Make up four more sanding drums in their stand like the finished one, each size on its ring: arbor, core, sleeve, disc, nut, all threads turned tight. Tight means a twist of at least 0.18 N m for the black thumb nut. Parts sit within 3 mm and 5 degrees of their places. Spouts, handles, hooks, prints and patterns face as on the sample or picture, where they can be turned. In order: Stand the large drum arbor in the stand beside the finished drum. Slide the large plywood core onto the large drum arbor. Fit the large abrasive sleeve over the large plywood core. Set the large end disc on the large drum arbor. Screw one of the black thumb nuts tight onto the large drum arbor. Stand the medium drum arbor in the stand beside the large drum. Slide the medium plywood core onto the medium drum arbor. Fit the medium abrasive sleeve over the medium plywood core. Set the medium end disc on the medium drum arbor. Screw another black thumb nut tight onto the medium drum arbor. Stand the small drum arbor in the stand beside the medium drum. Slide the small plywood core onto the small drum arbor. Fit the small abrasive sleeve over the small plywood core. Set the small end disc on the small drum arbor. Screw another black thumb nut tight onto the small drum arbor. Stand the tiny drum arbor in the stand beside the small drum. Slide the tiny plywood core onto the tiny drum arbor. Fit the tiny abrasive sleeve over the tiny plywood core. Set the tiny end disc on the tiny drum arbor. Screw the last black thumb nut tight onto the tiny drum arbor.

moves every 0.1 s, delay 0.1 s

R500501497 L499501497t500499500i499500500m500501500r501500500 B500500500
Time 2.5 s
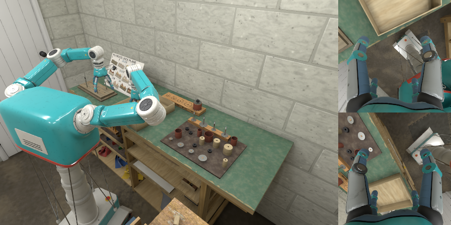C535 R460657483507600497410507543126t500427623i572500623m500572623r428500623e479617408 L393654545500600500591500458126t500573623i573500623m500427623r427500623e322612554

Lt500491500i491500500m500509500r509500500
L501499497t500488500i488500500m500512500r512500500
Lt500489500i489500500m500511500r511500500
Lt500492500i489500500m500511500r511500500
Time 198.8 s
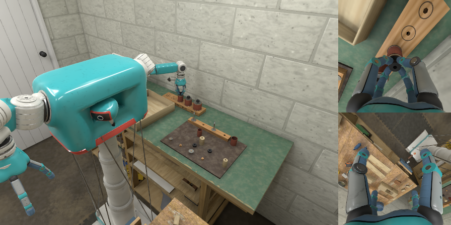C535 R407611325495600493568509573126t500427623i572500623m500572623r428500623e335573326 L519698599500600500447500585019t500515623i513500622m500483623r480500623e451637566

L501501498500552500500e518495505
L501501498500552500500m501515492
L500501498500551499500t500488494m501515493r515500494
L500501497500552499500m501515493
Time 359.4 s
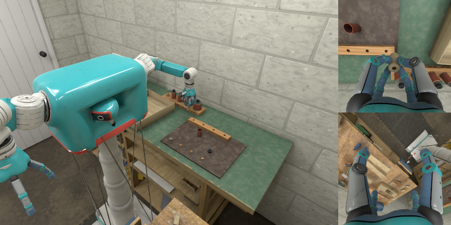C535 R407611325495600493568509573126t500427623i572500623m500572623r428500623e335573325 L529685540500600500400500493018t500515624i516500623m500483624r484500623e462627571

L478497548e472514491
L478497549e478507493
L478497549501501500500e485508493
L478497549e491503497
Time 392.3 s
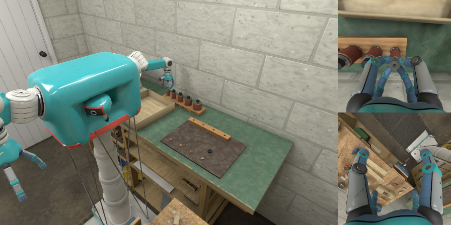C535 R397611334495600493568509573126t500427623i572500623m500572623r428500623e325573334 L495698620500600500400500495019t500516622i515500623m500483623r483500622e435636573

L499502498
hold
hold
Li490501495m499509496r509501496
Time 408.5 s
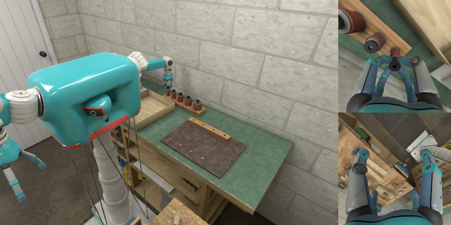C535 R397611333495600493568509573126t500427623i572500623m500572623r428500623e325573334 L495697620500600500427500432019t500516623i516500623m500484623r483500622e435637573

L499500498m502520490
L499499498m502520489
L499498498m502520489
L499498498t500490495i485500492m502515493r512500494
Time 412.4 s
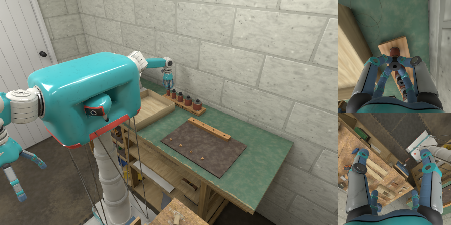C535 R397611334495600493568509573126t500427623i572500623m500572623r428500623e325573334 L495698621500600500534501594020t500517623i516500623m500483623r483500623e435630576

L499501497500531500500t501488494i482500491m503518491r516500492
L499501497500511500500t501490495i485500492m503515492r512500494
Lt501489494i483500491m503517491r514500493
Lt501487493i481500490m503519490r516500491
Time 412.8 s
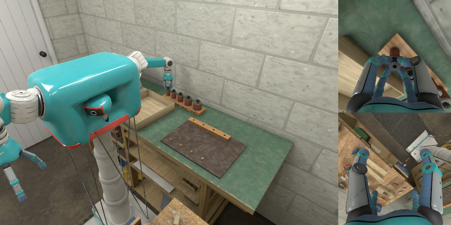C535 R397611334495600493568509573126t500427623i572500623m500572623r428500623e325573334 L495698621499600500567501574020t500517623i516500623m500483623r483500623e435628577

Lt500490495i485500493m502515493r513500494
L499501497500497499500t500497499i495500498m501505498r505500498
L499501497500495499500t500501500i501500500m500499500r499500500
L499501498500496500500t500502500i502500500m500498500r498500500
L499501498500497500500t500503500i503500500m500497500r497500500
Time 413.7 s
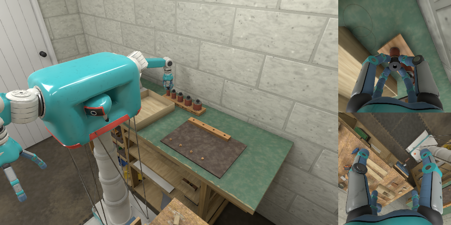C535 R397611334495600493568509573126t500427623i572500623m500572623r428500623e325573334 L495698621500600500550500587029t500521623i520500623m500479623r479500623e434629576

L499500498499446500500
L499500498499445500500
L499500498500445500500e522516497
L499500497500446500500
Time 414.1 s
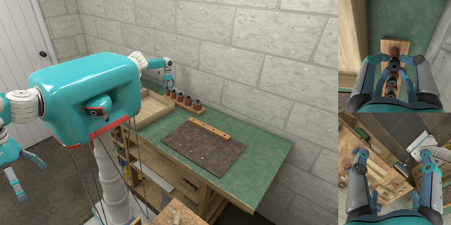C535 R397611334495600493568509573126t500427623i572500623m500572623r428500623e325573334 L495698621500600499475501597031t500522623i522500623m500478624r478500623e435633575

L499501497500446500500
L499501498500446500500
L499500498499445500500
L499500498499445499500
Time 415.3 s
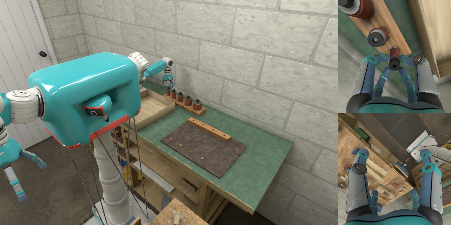C535 R397611334495600493568509573126t500427623i572500623m500572623r428500623e325573334 L494698621500600500460500408031t500522623i522500623m500478624r478500623e442651566

L499500498499445500500
L499500498500445499500
L499500498500445499500
L499500498500445500500
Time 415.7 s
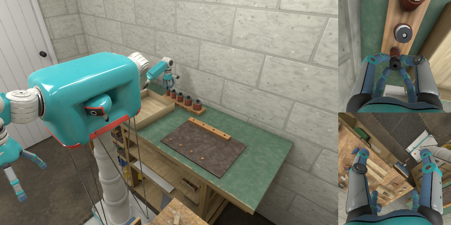C535 R397611334495600493568509573126t500427623i572500623m500572623r428500623e325573334 L495698621500600500540500408031t500522623i522500623m500478624r478500623e449656561

L500499499499446500500
L500499499500450500500
L499500498500469500500
L499500498500489500500
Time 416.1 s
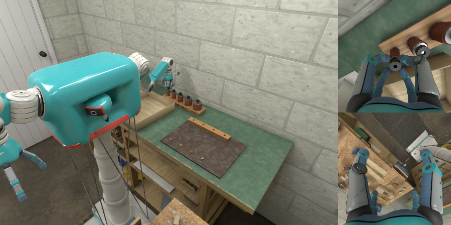C535 R397611334495600493568509573126t500427623i572500623m500572623r428500623e325573334 L495698621500600500594500466031t500522623i522500623m500478624r478500623e457660557

hold
hold
Lt500496500i495500500m500505500r504500500
Lt500495500i494500500m500506500
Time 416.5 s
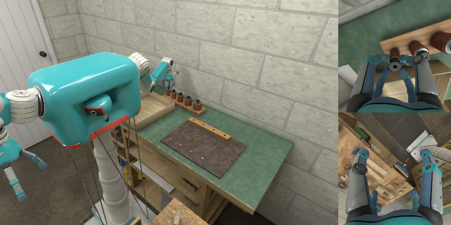C535 R397611334495600493568509573126t500427623i572500623m500572623r428500623e325573334 L495698621499600500597501475031t500522623i522500623m500478624r478500623e458661557

Lt500495500m500506500r504500500
Lt500495500i494500499m500506499r505500500
Lt500500499i494500500m500501499r499500500
Lt500498499i498500499m500503498r502500499
Lt500494497i493500496m500509496r508500496
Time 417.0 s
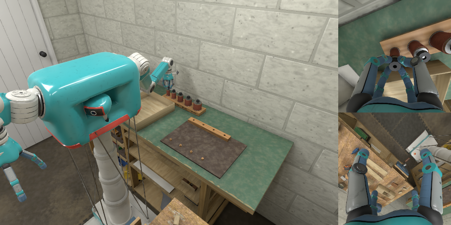C535 R397611334495600493568509573126t500427623i572500623m500572623r428500623e325573334 L495698621499600500597501475022t500518624i516500624m500482624r481500624e458661557

Lt500491496i489500494m500514494r513500494
Lm500513495r512500495
Li490500495
hold
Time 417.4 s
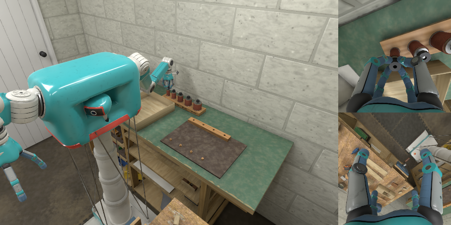C535 R397611334495600493568509573126t500427623i572500623m500572623r428500623e325573334 L495699621499600500597501475020t500517623i515500623m500484623r482500623e458661557

hold
hold
L499500498500502499500
L499500498500505499500
L499500498500514500500
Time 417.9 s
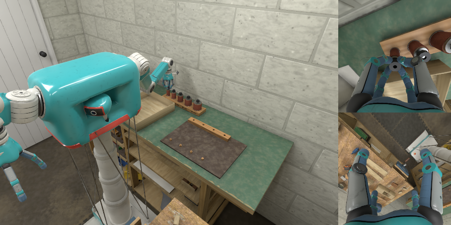C535 R397611334495600493568509573126t500427623i572500623m500572623r428500623e325573334 L495699621500600500597500474020t500517623i515500623m500484624r482500623e458661557

L499500498501525500500
L499500498501538500500
L499500498500548500500
L499500498500553500500
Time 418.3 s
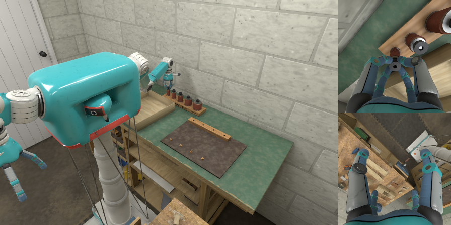C535 R397611334495600493568509573126t500427623i572500623m500572623r428500623e325573334 L495698621500600501580501441020t500517623i515500623m500484624r482500623e454659558

L498500498500554500500
L498500498500554500500
L498500498500555500500t500491497i489500495m499513494r512500495
L498500498500555500500t500490496i487500494m499515493r513500494
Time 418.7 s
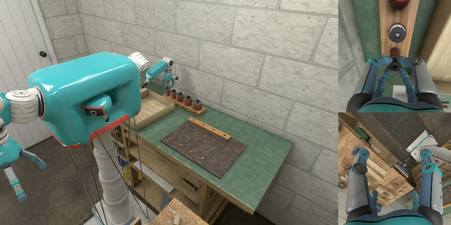C535 R397611334494600493568509573126t500427623i572500623m500572623r428500623e325573334 L495698621500600500512500401020t500517623i515500623m500484624r482500623e447654563

L498500498501554500500t500489495i486500493m499516492r515500493
L498501499501554500500m499516492
L499501499500554500500m499516492
L499500499500554500500m499516492
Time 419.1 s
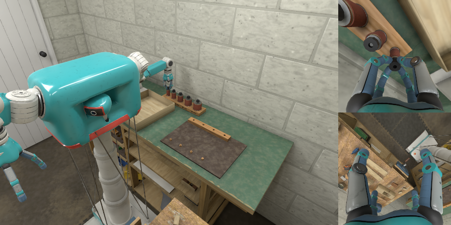C535 R397611334495600493568509573126t500427623i572500623m500572623r428500623e325573334 L495698621500600500428500431019t500516623i515500623m500484623r482500623e441649567

L499500499500555500500
L499501499500555500500
L499501499500555499500
L499501498501554499500e515491509
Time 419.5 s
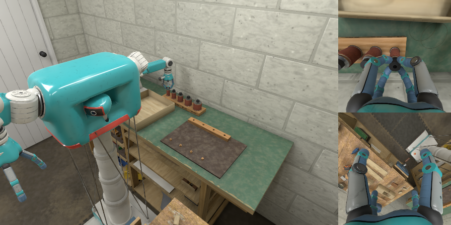C535 R397611334495600493568509573126t500427623i572500623m500572623r428500623e325573334 L495698621500600500400500496019t500516623i515500623m500484623r483500623e437642571

L499501498501554500500
L499501498500554500500
L499501498500555500500
L499501498501555500500
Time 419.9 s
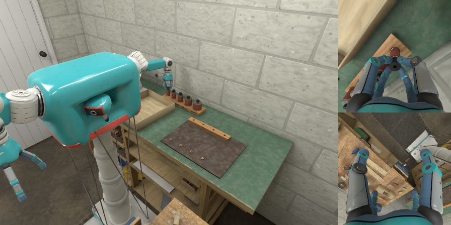C535 R397611334495600493568509573126t500427623i572500623m500572623r428500623e325573334 L494698621500600499437500577019t500516623i515500623m500484623r482500623e435637573

L500501498501554500500
L500501498500554500500
L499501498500555500500
L499501498500555499500e519499505
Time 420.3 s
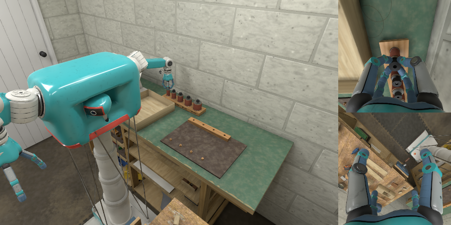C535 R397611334495600493568509573126t500427623i572500623m500572623r428500623e325573334 L495698621499600500514500599019t500516623i515500623m500484623r482500623e435631575

L499501497500550500500
L499501497500532500500
hold
hold
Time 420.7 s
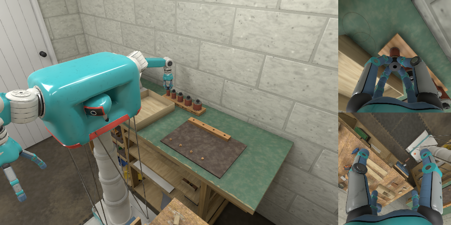C535 R397611334495600493568509573126t500427623i572500623m500572623r428500623e325573334 L495698621500600500567500574019t500516623i515500623m500484623r482500623e435628577

hold
L499501497500497500500t500495498i493500497m500508496r507500497
L499501497500495500500t500499500i499500500m500501500r501500500
L499501497500496500500t500501500i501500500m500499500r499500500
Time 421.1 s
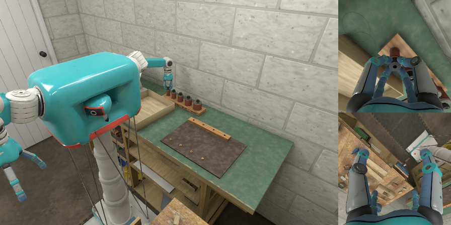C535 R397611334495600493568509573126t500427623i572500623m500572623r428500623e325573334 L495698621500600500565500576020t500517623i516500623m500483623r482500623e435628577

L499501497500497500500t500503500i503500500m500497500r497500500
L499501497500490500500t500504499i504500499m500496499r496500499
L499501498500479500500m500496500r496500500
L499500498500464500500i503500500r499500500
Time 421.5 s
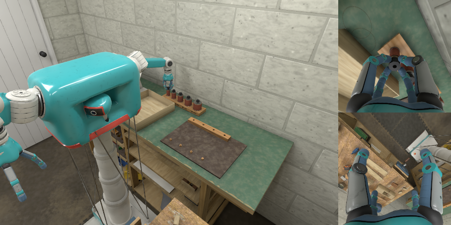C535 R397611334495600493568509573126t500427623i572500623m500572623r428500623e325573334 L495698621499600500555500584027t500520623i519500623m500480623r479500623e435629576

L498500498500452500500t500501500i501500500
L499500498500447499500i502500500
L499500498499445499500
L499500498499445500500e523516498
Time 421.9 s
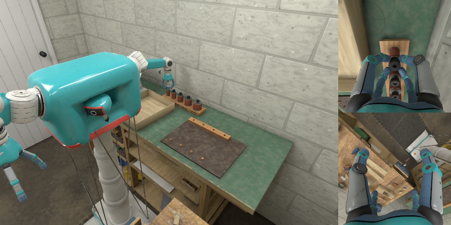C535 R397611334495600493568509573126t500427623i572500623m500572623r428500623e325573334 L495698621500600500486500599030t500522623i521500623m500478624r478500623e434632575

L499501498500445500500r499500500
L499501498500446500500
L499500498499446500500
L499500498499445500500
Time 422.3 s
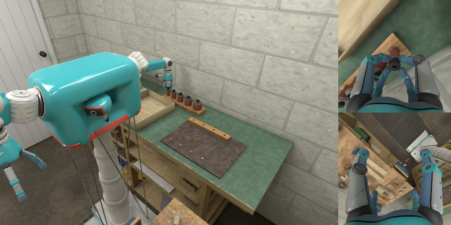C535 R397611334495600493568509573126t500427623i572500623m500572623r428500623e325573334 L495698621500600500417500556030t500522623i522500623m500478624r478500623e435637573

L499500498500446500500m500500499
L499500498500445500500e524514496
L499500497499445500500
L499500497499446500500m500499500
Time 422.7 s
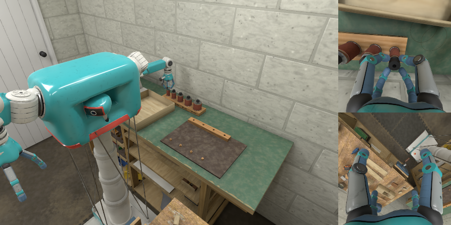C535 R397611334495600493568509573126t500427623i572500623m500572623r428500623e325573334 L495698621500600500403500477030t500522623i522500623m500478623r478500623e438643570

L499500498500446500500
L499500499500445500500
L499500498500445500500
L500500498500445500500
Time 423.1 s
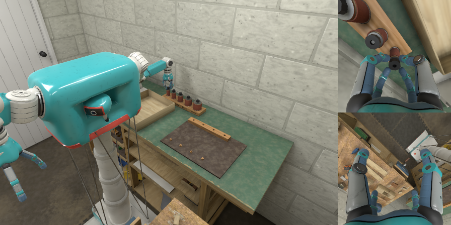C535 R397611334495600493568509573126t500427623i572500623m500572623r428500623e325573334 L495698621500600500451500413030t500522623i522500623m500478623r478500623e441649567

L500500498500446499500
L499500498500445499500e530510496
L499500498500445500500
L500500498499446500500
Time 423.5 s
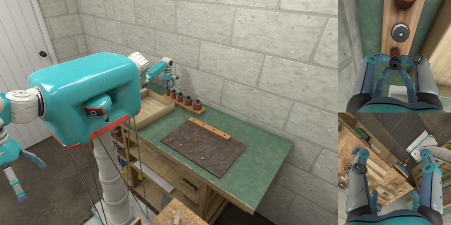C535 R397611334495600493568509573126t500427623i572500623m500572623r428500623e325573334 L495698621500600500531500405031t500522623i522500623m500478623r478500623e446655563

L500499499500446499500
L499500499500445499500
L499500498500449500500
L499500498500469500500
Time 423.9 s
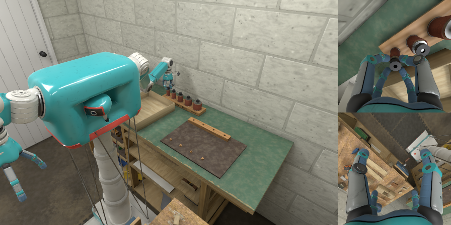C535 R397611334495600493568509573126t500427623i572500623m500572623r428500623e325573334 L495699621500600500591500458031t500522623i522500623m500478623r478500623e454660558

L499499498500489500500
hold
hold
hold
hold
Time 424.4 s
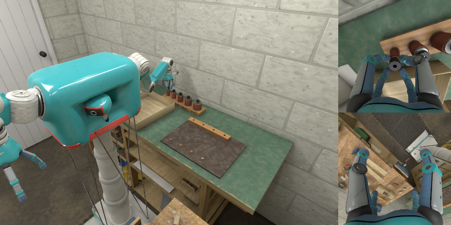C535 R397611334495600493568509573126t500427623i572500623m500572623r428500623e325573334 L495698621500600500597500475031t500522623i522500623m500478623r478500623e457661557

L499501499t500496500i496500500m500504500r504500500
hold
Lt500495500m500505500r504500500
L499500498t500496500i496500500m500505500r504500500
Lt500501500i496500500m500505500r499500500
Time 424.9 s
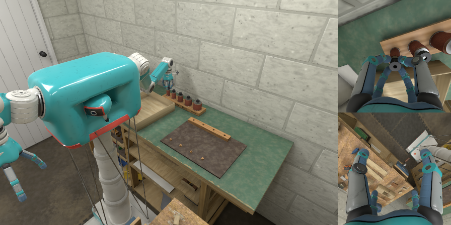C535 R397611334495600493568509573126t500427623i572500623m500572623r428500623e325573334 L495699621499600500597500475024t500518623i519500623m500481623r480500623e457661557

Lt500501500m500499500r499500500
L499500498500502500500i496500501m500499500
L499500498500505500500t500497499i497500499m500505498r504500499
L499500498500514500500t500493497i492500496m500511496r510500496
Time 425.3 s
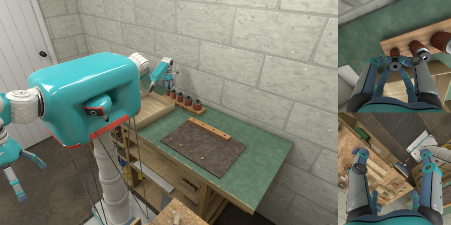C535 R397611334495600493568509573126t500427623i572500623m500572623r428500623e325573334 L495699621499600500597501474024t500519623i516500623m500481624r479500623e457661557

L499501498500525500500
L499500498500538499500t500493497i491500495m500511495r510500496
L499500497500549499500t500493497i491500495m500512495r511500496
L499500497501553500500
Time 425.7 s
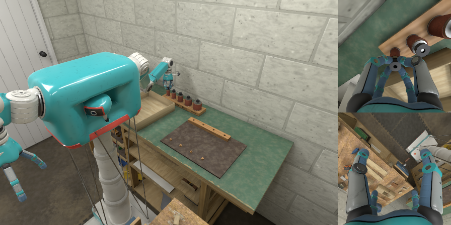C535 R397611334495600493568509573126t500427623i572500623m500572623r428500623e325573334 L495699621500600500581500441021t500517623i515500623m500483623r481500623e453659559

L499500498501554500500t500493497i490500495m500512494r511500495
L498500498500555500500t500492497
L498500498500554500500m500513494
L498500498500554500500t500492496i489500495r511500495
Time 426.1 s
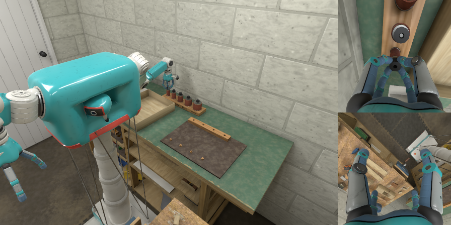C535 R397611334495600493568509573126t500427623i572500623m500572623r428500623e325573334 L495699621500600501522501402020t500517623i515500622m500484623r482500623e446654563

L498500498500555500500t500491496i488500494m501514493r513500494
L498500498501554500500t500490495i487500493m501516492r514500493
L498500498501554500500m501516492
L499501499500554500500m501516492
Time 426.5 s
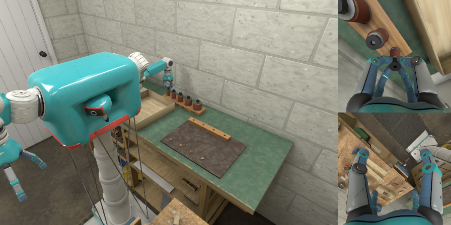C535 R397611334494600493568509573126t500427623i572500623m500572623r428500623e325573334 L495699621500600500435500424020t500517623i515500622m500484623r482500623e440648567

L499501499500555500500m501516492
L498500499500555500500
L499500499501555500500
L499501499501554500500
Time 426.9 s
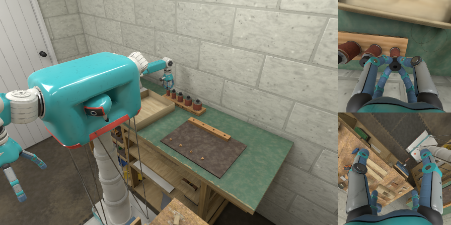C535 R397611334495600493568509573126t500427623i572500623m500572623r428500623e325573334 L495699621500600500401500485019t500517623i515500622m500484623r482500623e437642571

L499501498500555500500i487500494m501516492e516492507
L499500498500555500500m501516492
L499501498500555499500m502516492
L499501498500555499500m502516492
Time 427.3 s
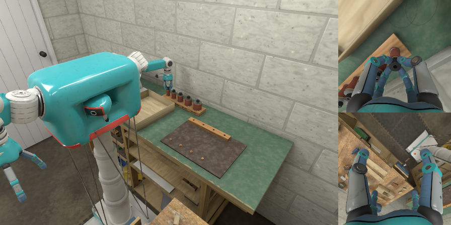C535 R397611334495600493568509573126t500427623i572500623m500572623r428500623e325573334 L495699621500600500422500563019t500517623i515500622m500484623r482500623e436637573

L499500498501554500500m502516492
L500501498501555500500i488500494m502516492
L500501498500555500500m502516492
L499500498500555500500m502516492
